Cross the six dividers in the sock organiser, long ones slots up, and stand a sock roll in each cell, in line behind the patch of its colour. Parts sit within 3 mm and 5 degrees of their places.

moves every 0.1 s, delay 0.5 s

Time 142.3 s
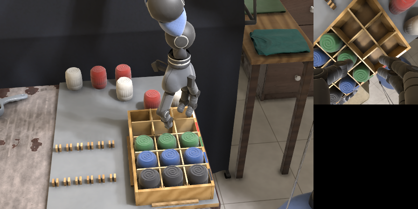C538 R511707513499600500563501578056t500460677i515539678m485539678e497572609

R468500541
R468501541
R468501540
R467501540
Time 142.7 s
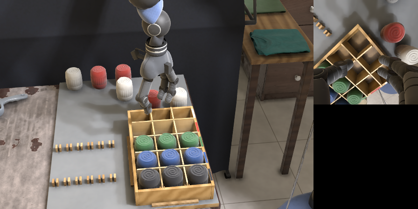C538 R496708531499600500563501578056t500460677i515539678m485539678e503562621

R467500540
R468500540
R468500540e506495509
R468501540
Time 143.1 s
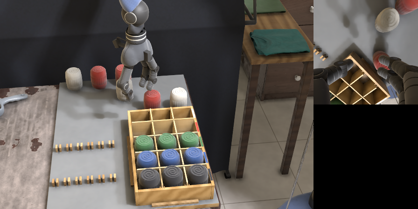C538 R481710549499600500563501578056t500460677i515539678m485539678e508553629

R468501540
R469500539501501501500
R472500535
R478500527
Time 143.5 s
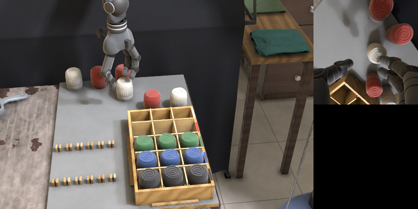C538 R466710567499600500563501578056t500460677i515539678m485539678e511548634

R486499519
R494498509
R500498502
hold
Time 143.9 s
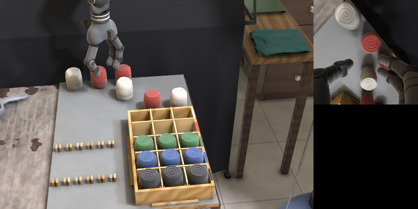C538 R452711584499600500563500577056t500460677i515539678m485539678e512546635

hold
R501507500
R501515501
R501515501
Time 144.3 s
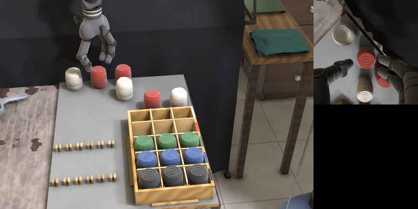C538 R448712590499600500563501577056t500460677i515539678m485539678e512546635

R501510500t500504500i500496500m500496500
R502505500t500505500i500495500m500495500
R502501500t500505500
Rt500501500i500495500m500495500
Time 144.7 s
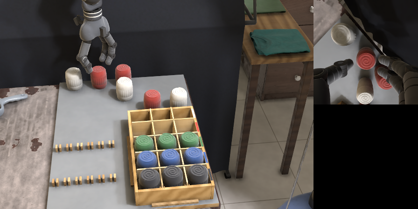C538 R448715590499600501563500577056t500460677i515539678m485539678e511548634

Ri500501500m500499500
Rt500503500i500498500m500498500
Rt500505499
R501498500t500505499i500497499
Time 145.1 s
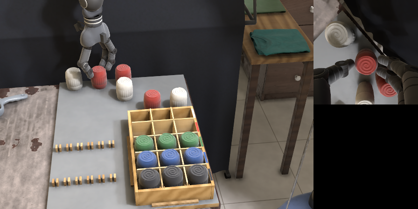C538 R448719590499600501563501577049t500463677i515535678m485535678e510550632

R501494500t500505499i500496499m500497499
R502488500
R502479500
R504471497
R509465487e507492509
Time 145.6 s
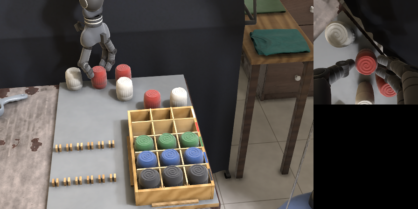C538 R448719590498600501563501577048t500464677i515535678m485534678e510550632

R514464476
R519469465
R523479459
R525489456
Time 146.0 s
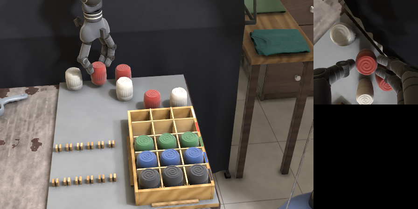C538 R448711589498600501563501577047t500465677i515534678m485534678e512545635

R525494456
R525497455
R525499456
R525500455
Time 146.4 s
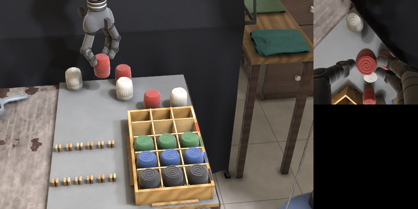C538 R455699575498600500564501577046t500465677i515534678m485534678e515543638

R525500456
R525500455
R526500456
R525500456500499500500
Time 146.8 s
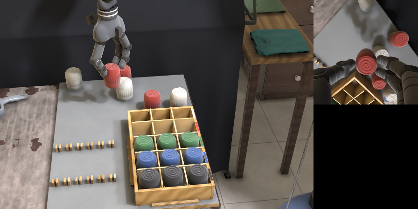C538 R466698555498600500564501577046t500465677i515534678m485534678e510548633

R524500456
R524500458
R522499461
R518499471
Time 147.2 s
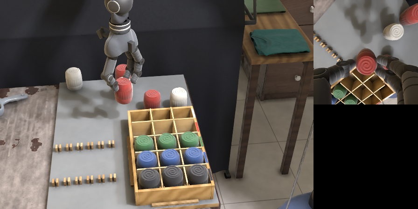C538 R476698535498600500564501577046t500466677i515534678m485534678e505556624

R512499481e493507484
R507499490e496502492
hold
hold
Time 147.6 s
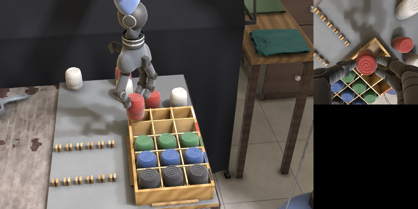C538 R486699516498600500563501578046t500466677i515534678m485534678e499566613

hold
R500505499
R500512498
R501518499
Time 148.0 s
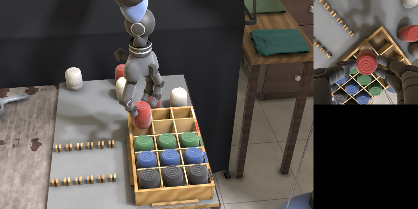C538 R489699511498600500563501578046t500466677i515534678m485534678e497569609

R502521500
R501522501
R501521501
R502516500
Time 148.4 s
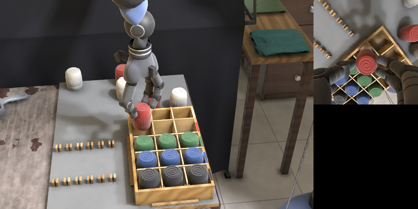C538 R489702510499600500563501578045t500466677i515534678m485534678e496570608

R502509500
R501504500t500501500i500499500m500499500
Rt500499500i500501500m500501500
Rt500498500i500502500m500502500
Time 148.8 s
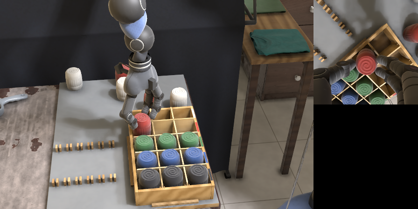C538 R488713511499600501563500578045t500466677i515534678m485533678e496574605

Rt500496500i500504500m500504500
Rt500496500i500504500m500504500
Rt500496500
hold
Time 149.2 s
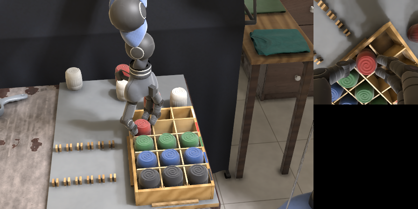C538 R489716510499600500563501578046t500465677i515534678m485534678e496576604

R502497501m500501500
R501489501i500501500
R500480504
R497479520
R493483536
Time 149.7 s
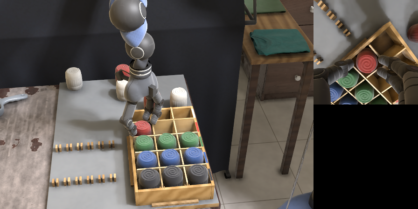C538 R489716511498600500563501578055t500460677i515538678m485538678e496576604

R490491547
R489498550
R489501550
R489501550
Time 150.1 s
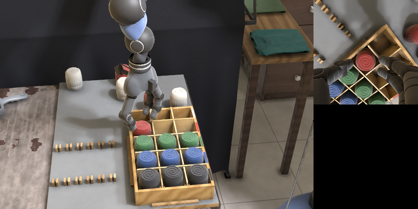C538 R488710515498600501563501578056t500460677i515539678m485538678e497571609

R489501550499501500500
R489502551
R489501551500500500500
R490501550
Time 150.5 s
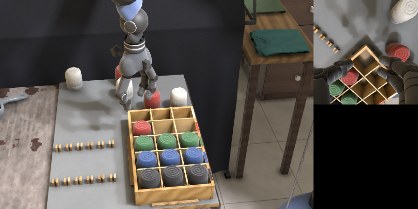C538 R483708536498600501563501578057t500460677i515539678m485538678e504560623

R489501551
R489501550e511485513
R490501548e510488511
R490501544e507490507
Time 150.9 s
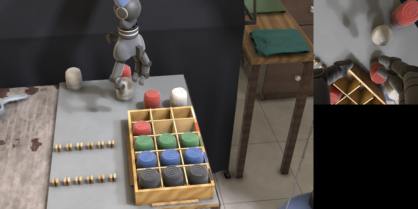C538 R477710558499600500563501577057t500460677i515539678m485538678e510549632

R494501536e505492505
R496499523e502496502
R498499511e499501499
Re498503498
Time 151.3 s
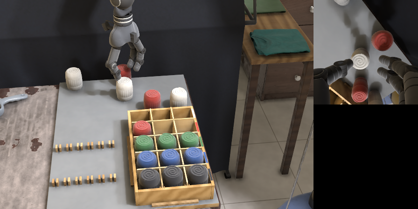C538 R472711580499600500563501578057t500460677i515539678m485538678e515541638

R502498500
hold
R501500500
R501507500
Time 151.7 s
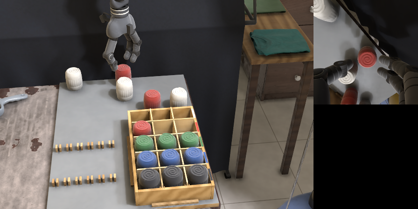C538 R469712592499600500563501578057t500460677i515539678m485538678e517538640

R501514500
R501514500
R501510500t500504500i500496500m500496500
R502505500t500505500i500495500
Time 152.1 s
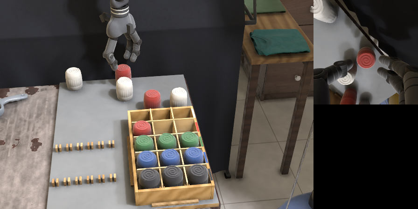C538 R469712592498600500563501577057t500460677i515539678m485538678e517538640

Rt500505500m500496500
R502499500t500505500i500495500m500496500
Rt500501500i500501500m500496500
Rt500502499i500499500m500499500
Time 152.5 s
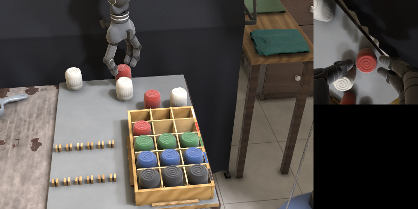C538 R469718592499600500563501577056t500460677i515538678m485538678e515541638

Rt500504499i500497500m500498500
R501498500
R501494501t500504499
R501488500t500504499i500496499m500497499
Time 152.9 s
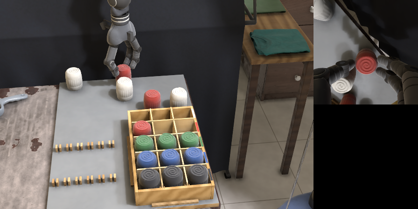C538 R469719592498600500563501577048t500464677i515535678m485534678e515542638

R502478500
R502468499
R504459494e512484511
R508455487e514486513
R513463474e507492506
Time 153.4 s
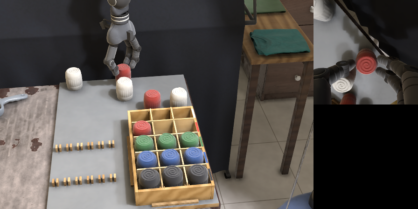C538 R469717592498600500563501577047t500465676i515535678m485534678e515540638

R518475462e498502498
R521488455e492512494
R522497453
R523501452
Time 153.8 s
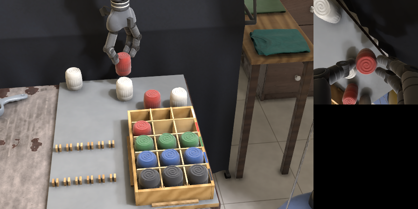C538 R471700589498600500563501577046t500465676i515534678m485534678e522532644

R523501453
R523500453
R523500452
R524500452
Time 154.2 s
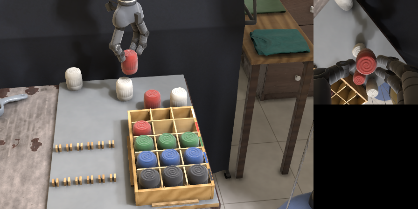C538 R479694570498600500563501577046t500465676i515534678m485533678e519535642

R523500453
R523500453
R523500453
R522500455
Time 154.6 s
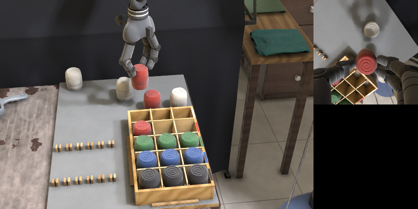C538 R489695549498600500563501577046t500465676i515534678m485533678e512545635

R520500459501500501500
R516500468
R512499479
R507499490
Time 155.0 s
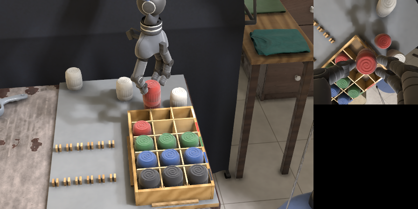C538 R498696528499600500563501577046t500466676i515534678m485533677e504558623

hold
hold
hold
R501505499499500499500
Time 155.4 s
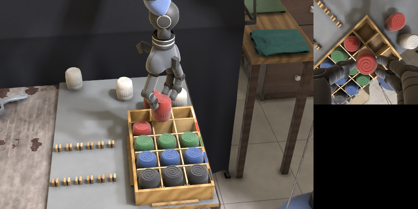C538 R505696514498600501564501577045t500466676i515534678m485533677e499569612

R502513498
R502520499
R501526500e498507494
R502529500
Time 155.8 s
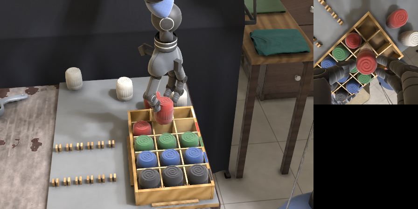C538 R505696513498600501564501577045t500466676i515534678m485533677e498569611

R501526499
R502519501
R502511501i500498500
R502504500t500501500i500499500m500499500
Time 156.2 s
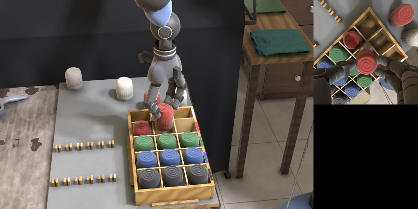C538 R505706512499600500563500577045t500466676i515534678m485533677e497573609

R501501500t500499500i500501500m500501500
Rt500498500i500502500m500502500
Rt500496500i500504500m500504500
Rt500496500i500504500m500504500
